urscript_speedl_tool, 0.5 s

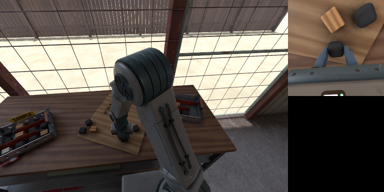R -118 658 350, 0 100 0, 100 0 4, 40. Base. Camera 1565, 0 68 74, 100 0 0

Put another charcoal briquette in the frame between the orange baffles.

speedl(in_tool([0.081, 0.144, -0.102, 0.00, -0.02, 0.07]), a=5)
rq_move(171)
set_base([0.000, 0.000, 0.000])
